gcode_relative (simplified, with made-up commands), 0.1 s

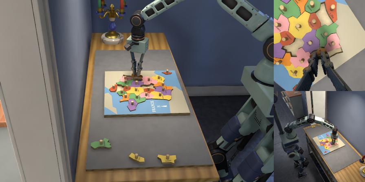R 557 -307 876, 0 0 -100, 91 -42 0, 11. Base. Camera 681 1034 1650, -8 -83 -55, -100 8 3

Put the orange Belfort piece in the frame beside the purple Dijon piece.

G91 G1 X-0.3 Y0.3 Z-3.5 A0.0 B0.0 C0.0 S0.0
